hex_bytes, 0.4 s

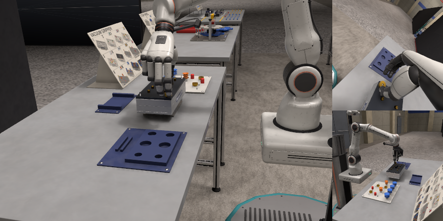R -11 347 1086, -1 100 0, -22 0 -98, 41, tips 22 32 177, 34 94 178, 9 94 178, -14 57 94, -30 55 85. Base. Camera 468, -1 37 93, 100 4 0

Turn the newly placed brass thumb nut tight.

7F375A83B8017F667BC3C8018507EF7FE7DF7F78007E37F68017F97FD800800800800800800
